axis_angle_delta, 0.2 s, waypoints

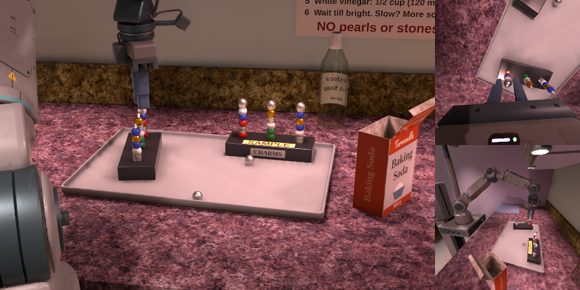R 672 23 110, 0 0 -100, -88 -48 0, 24. Base. Camera -440 -298 494, 91 14 -39, 15 -99 -1

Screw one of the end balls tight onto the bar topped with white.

position: -0.1 0.0 0.0; rotation: 0.00 0.00 1.00 28.2
base: 0.0 0.0 0.0
